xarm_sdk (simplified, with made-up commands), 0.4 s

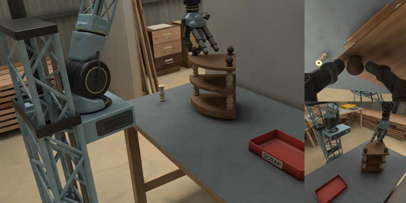R 688 151 296, 0 0 -100, -4 -100 0, 38, tips 0 -32 176, 30 123 158, 0 29 178, -30 122 160. Base. Camera -301 -1013 684, 48 78 -39, 82 -56 -10
arm.set_servo_cartesian([687.7, 150.8, 295.8, -179.8, 0.1, -2.4])
arm.set_gripper_position(210)
arm.move_thumb(0.0, -31.9, 175.5)
arm.move_index(30.3, 123.4, 158.2)
arm.move_middle(0.0, 29.0, 177.6)
arm.move_ring(-30.3, 121.8, 159.6)
base.move(0.0, 0.0, 0.0)

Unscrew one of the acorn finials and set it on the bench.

arm.set_servo_cartesian([688.3, 150.4, 295.4, -180.1, -0.3, -2.5])
arm.set_gripper_position(196)
arm.move_thumb(0.0, -29.0, 175.5)
arm.move_index(30.3, 125.0, 156.8)
arm.move_middle(0.0, 27.0, 177.6)
arm.move_ring(-30.3, 125.0, 157.3)
